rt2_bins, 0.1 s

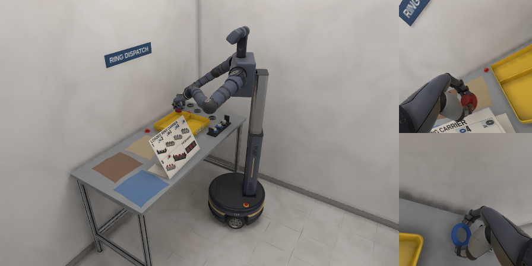R 580 -449 51, 0 -1 -100, 66 -76 1, 51, tips 15 11 124, 24 77 125, 6 77 125, -10 43 56, -22 42 51. L 489 170 327, 14 -4 -99, -96 25 -14, 20, tips 15 -28 124, 24 -62 126, 6 -65 126, -10 -43 56, -22 -42 51. Base. Camera 135 2033 1246, 9 -85 -51, -99 -10 0

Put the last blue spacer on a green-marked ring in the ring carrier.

0 115 136 131 128 128 138 159 128 128 128 128 128 128 128 128 128 128 128 128 128 128 128 128 128 128 128 128 128 242 128 128 128 128 128 128 128 128 128 128 128 128 128 128 128 128 128 128
